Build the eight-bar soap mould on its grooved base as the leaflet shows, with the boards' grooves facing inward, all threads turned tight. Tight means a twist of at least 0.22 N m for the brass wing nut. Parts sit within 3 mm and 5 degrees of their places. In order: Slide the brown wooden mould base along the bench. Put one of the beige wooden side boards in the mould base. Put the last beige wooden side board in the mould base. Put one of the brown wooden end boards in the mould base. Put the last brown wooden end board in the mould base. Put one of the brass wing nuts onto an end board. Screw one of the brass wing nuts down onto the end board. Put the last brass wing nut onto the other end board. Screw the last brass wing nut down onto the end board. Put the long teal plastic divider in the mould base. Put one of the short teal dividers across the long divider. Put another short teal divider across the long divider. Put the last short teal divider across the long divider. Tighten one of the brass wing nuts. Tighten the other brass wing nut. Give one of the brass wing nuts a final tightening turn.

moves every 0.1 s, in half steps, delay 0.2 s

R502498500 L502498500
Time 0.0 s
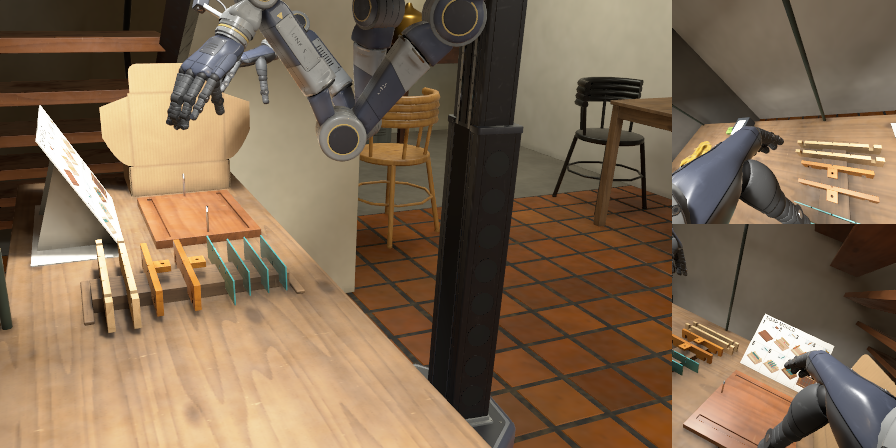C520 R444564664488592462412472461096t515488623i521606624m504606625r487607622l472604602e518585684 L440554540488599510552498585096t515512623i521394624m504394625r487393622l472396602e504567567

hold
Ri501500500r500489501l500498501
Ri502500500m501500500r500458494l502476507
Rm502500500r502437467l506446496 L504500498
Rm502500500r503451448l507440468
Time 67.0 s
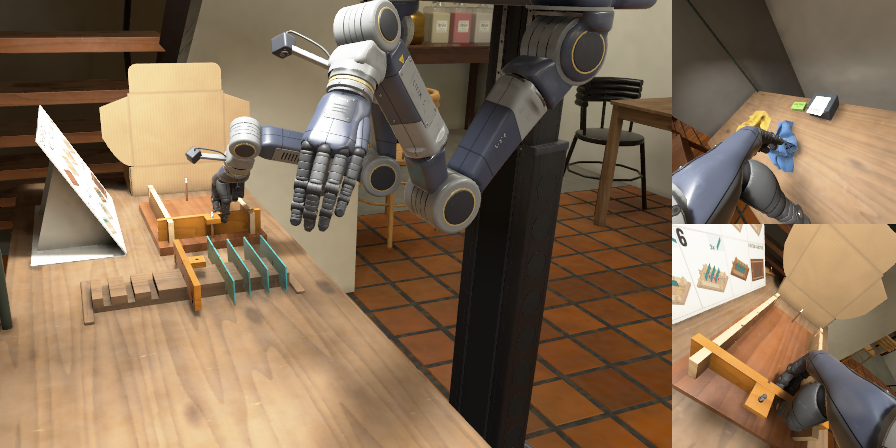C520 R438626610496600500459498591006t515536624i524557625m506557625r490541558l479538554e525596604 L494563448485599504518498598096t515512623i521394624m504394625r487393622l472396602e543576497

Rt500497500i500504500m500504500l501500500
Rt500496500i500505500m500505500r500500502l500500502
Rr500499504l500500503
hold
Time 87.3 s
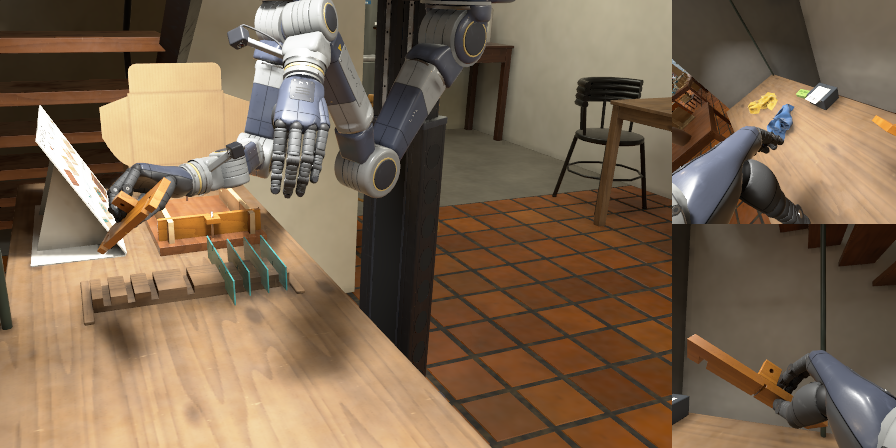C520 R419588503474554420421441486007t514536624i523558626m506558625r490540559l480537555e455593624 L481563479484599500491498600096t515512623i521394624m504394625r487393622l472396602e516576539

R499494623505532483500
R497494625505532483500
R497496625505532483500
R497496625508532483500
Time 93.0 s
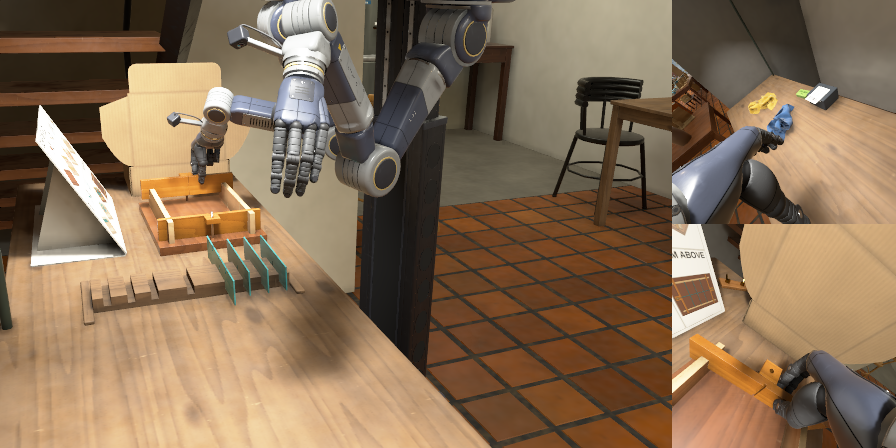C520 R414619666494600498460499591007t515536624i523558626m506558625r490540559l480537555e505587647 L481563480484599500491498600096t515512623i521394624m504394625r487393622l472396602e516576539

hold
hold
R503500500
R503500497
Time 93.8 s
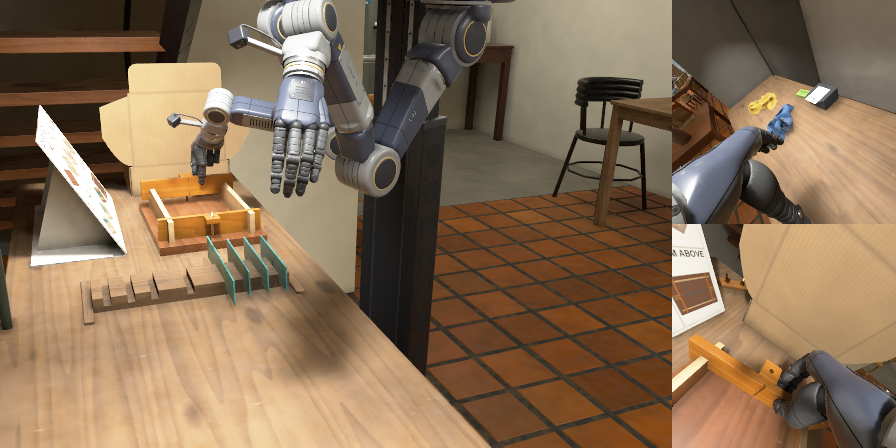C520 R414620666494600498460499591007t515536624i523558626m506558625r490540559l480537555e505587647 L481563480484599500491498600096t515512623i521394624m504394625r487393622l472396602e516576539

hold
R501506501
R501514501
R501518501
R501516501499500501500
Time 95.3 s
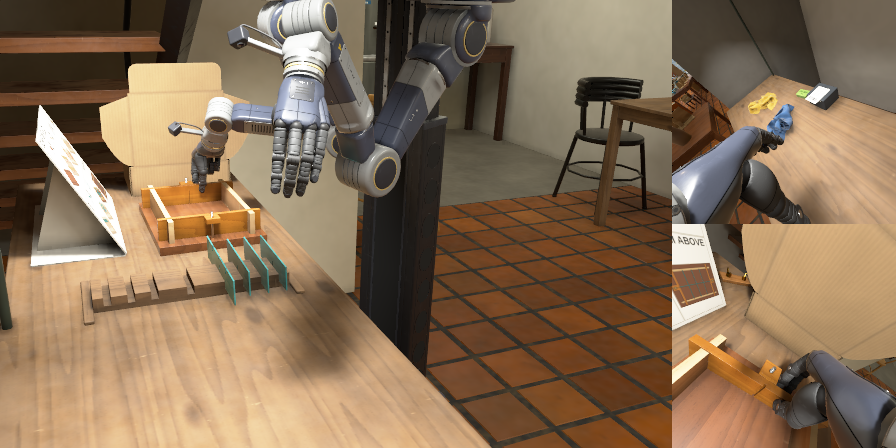C520 R414625667494600498460499591008t515535624i523558626m506558625r490540559l480537556e507586647 L481563480484599500491498600096t515512623i521394624m504394625r487393622l472396602e516576539

Rt500496500i500504500m500504500
Rt500495500i501505500m500505500r500500502l500501501
Rt500497500i501503500m500503500r500498503
Rr500500505l499502503
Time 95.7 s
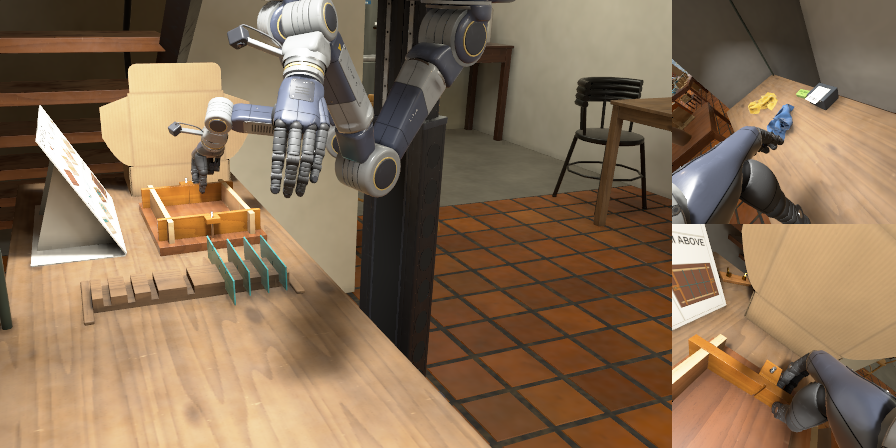C520 R414626667494600498460499591016t515531625i523562626m506562625r490540559l480537556e507586647 L481563480484599500491498600096t515512623i521394624m504394625r487393622l472396602e516576539

hold
R501496501r500501503l500501502
R501486501r500500502
R501474501l500500501
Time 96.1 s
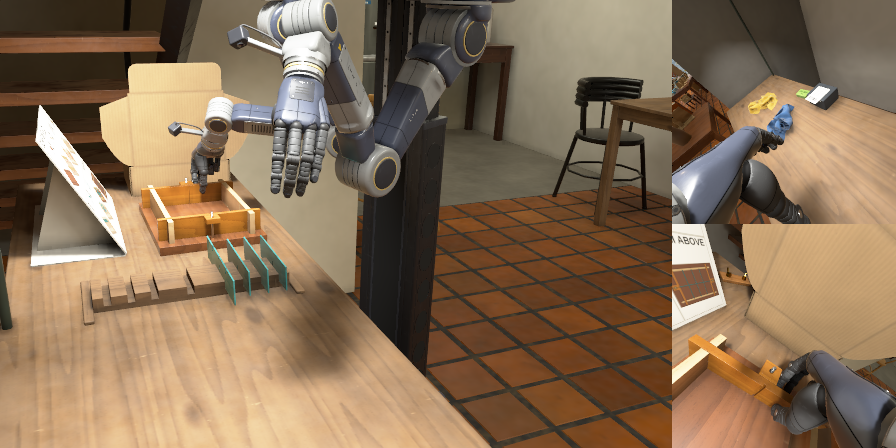C520 R414625667494600498460499591020t515529625i523564626m506564625r490540564l479539559e507586647 L481563480484599500491498600096t515512623i521394624m504394625r487393622l472396602e516576539

R501462501
R501458501
R501472501
hold
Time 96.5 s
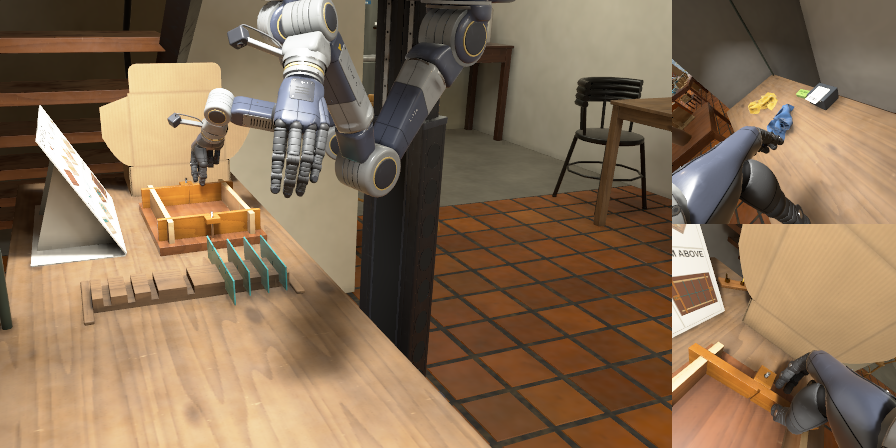C520 R414619667493600498460499591021t515529625i523564626m506564625r490540565l478539560e505587647 L481563480484599500491498600096t515512623i521394624m504394625r487393622l472396602e516576539

R501498501
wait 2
Rt500496501i500506501m500497498
Rt500483502i498520502m499485486
Rt500470501i496530501m499478467
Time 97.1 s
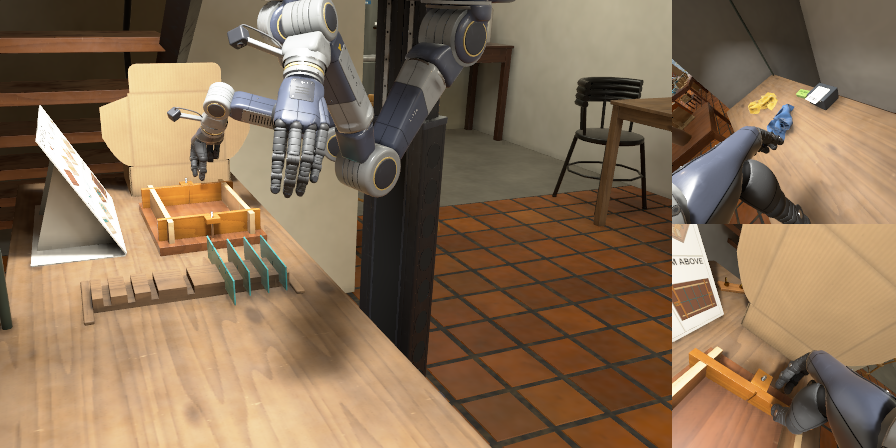C520 R414617667494600498460499591021t515529625i523565626m506564625r490540565l478539560e504587646 L481563480484599500491498600096t515512623i521394624m504394625r487393622l472396602e516576539

Rt501468498i493531497m500484461
Rt500475496i494521495m501496471
Rt500487497m501500485
hold
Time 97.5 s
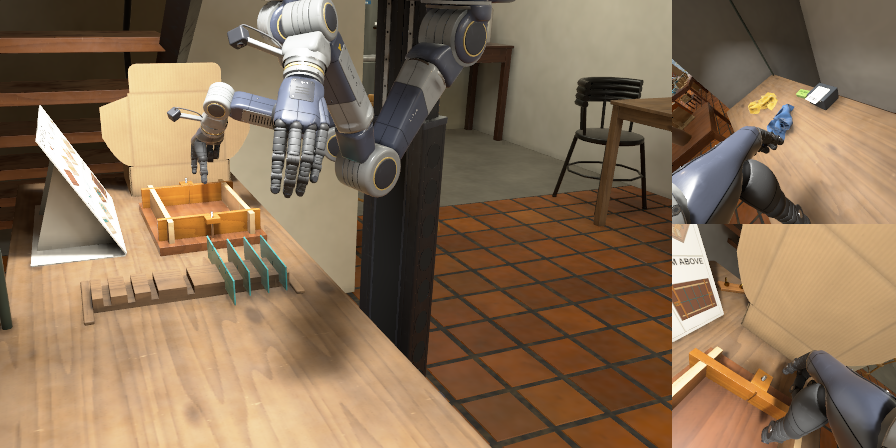C520 R414617667493600498460499591059t515497625i518599626m505542586r490540565l478539560e504587646 L481563480484599500491498600096t515512623i521394624m504394625r487393622l472396602e516576539

Ri499501500m500500496
Rm500501497
hold
R500496500t500503501i500496501
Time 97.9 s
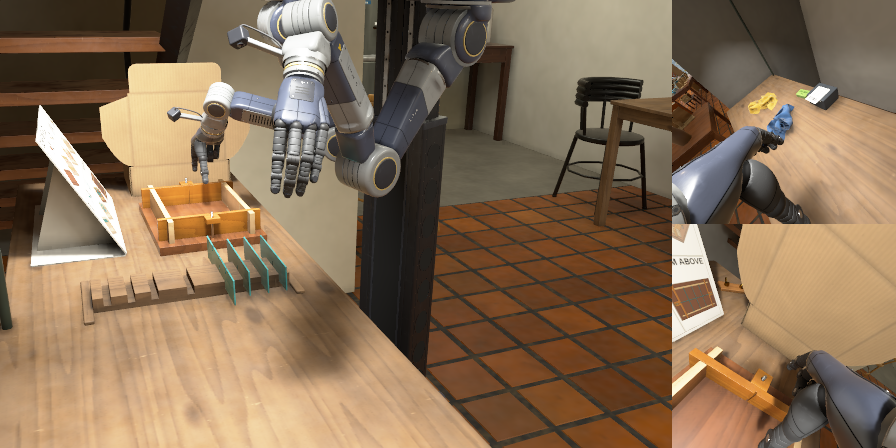C520 R414617667494600498460499591072t515488623i515606623m506543576r490540565l478539560e504587646 L481563480484599500491498600096t515512623i521394624m504394625r487393622l472396602e516576539

R498480496501496501500t500511501i500488502
R493462490503492503500t500511501i500488501
R478462471506480508500t500512500i500487500
R462470450509466514500t500511500i500488500
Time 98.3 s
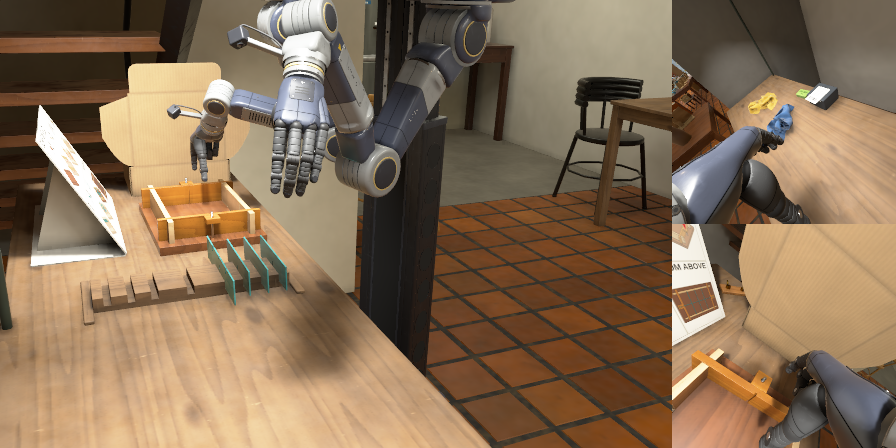C520 R413614666493600499458498591060t515496625i515597625m506544574r490540565l478539560e504588646 L481563480484599500491498600096t515512623i521394624m504394625r487393622l472396602e516576539

R455472437510458518500t500512500i500487500
R453472433512454520500t500513500i500487500
R462470436512452520500t500511500i500488500
R472470440512452520500t500510500i500490500
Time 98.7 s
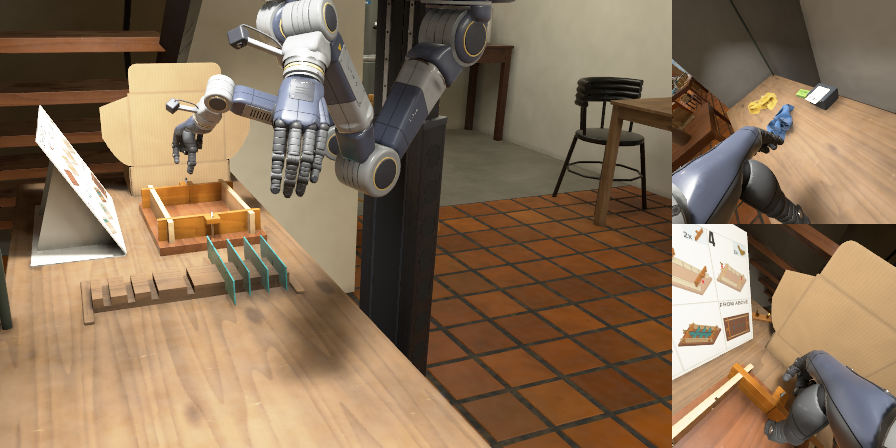C520 R404607655482598502437487576037t515510625i515581625m506544574r490540565l478539560e503587649 L481563480484599500491498600096t515512623i521394624m504394625r487393622l472396602e516576539

R483470445513454521500t501509500i500495500
R493470449515454522500t501498500i500499500e528466552
R503472453516452521500t501507498i501490498m500500499r500500499l500500499
R507472457515452519500t500503500i500498500m501500500r500500501l501500500
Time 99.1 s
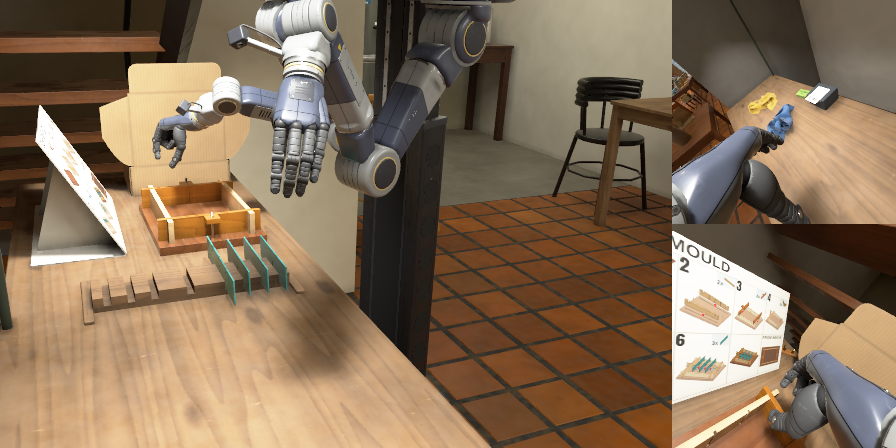C520 R398600642467594504417469547020t515522625i515570625m506544574r490540565l478539560e506584656 L481563480484599500491498600096t515512623i521394624m504394625r487393622l472396602e516576539

R512472462515456519500t500509499i500493499m500500499r499500500l501500499
R516474466513458518500t501519495i502484495m500500497r500501498l500501498
R516480471510466515500t500502500i500499500m500500501r500501500l500501500
R511484480507476513500t499493502i499509502m500500502r500500501l500500501
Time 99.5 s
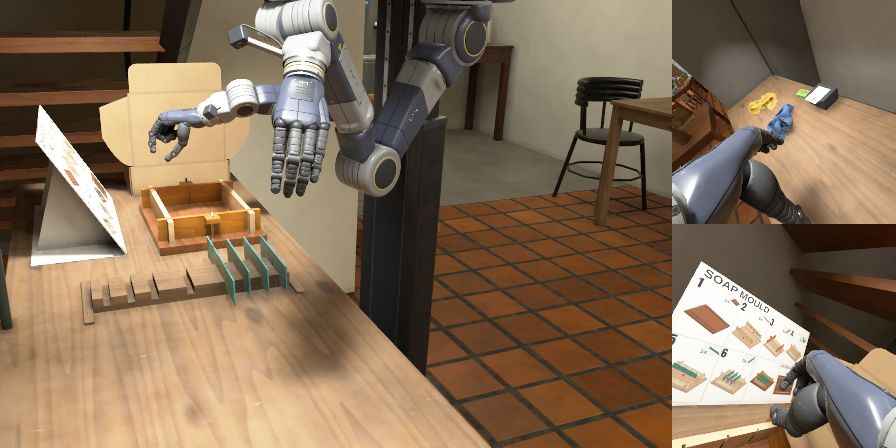C520 R399594632453588501412453512010t516528624i516563624m506544573r490540565l479539559e512575668 L481563480484599500491498600096t515512623i521394624m504394625r487393622l472396602e516576540

R507492490504486507500t499489503
hold
hold
hold
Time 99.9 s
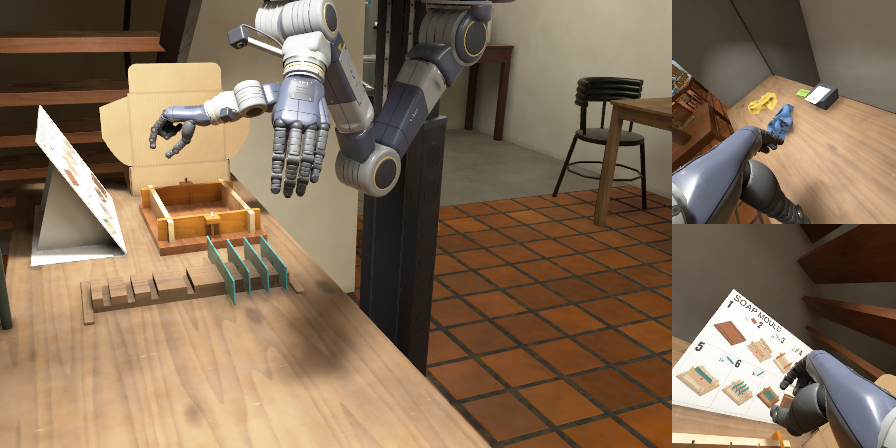C520 R400591628447585498415447495014t515526624i515567625m506544574r490540566l479539559e516568673 L481563480484599500491498600096t515512623i521394624m504394625r487393622l472396602e516576539

hold
hold
R500500503
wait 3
B498501500
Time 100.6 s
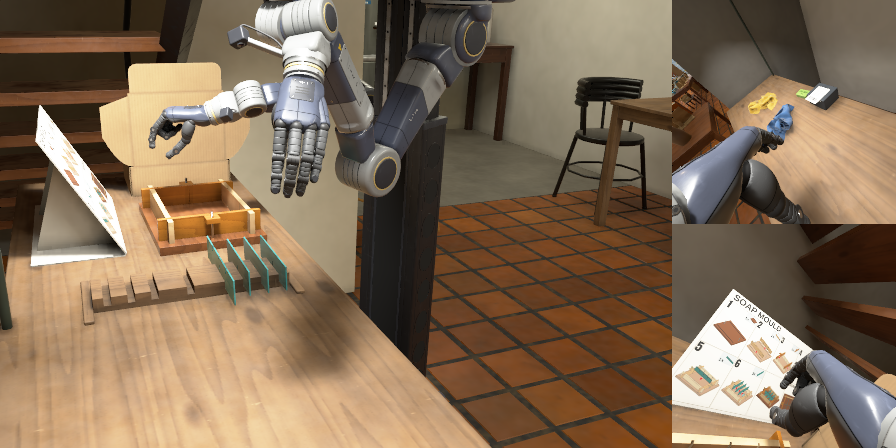C520 R400591628447585498415447496016t515525625i515568625m506544574r490540566l479539559e516568674 L481563480484599500491498600096t515512623i521394624m504394625r487393622l472396602e516576539

B491505500
B481511500
B472516499
B463521499
R509496503 B455525499
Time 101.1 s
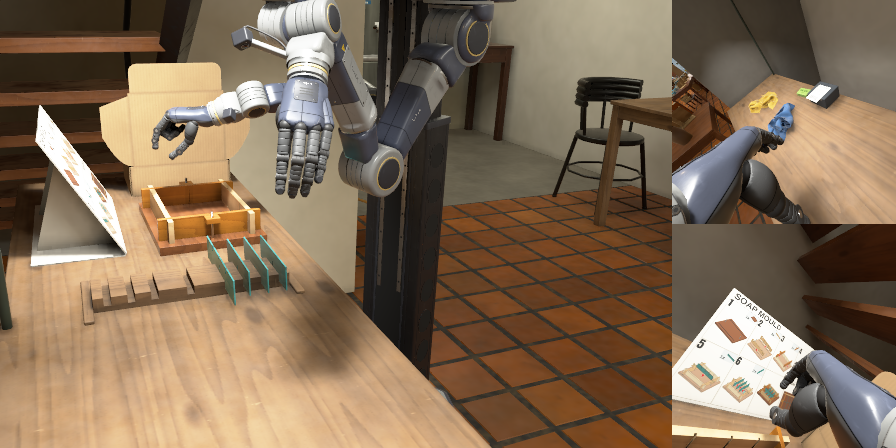C520 R403592630447585498415447496016t515525625i515568625m506544574r490540566l479539559e520567675 L484564481485599500491498600096t515512623i521394624m504394625r487393622l472396602e520576541

B450529499
B447531499
B444532499
B443532499
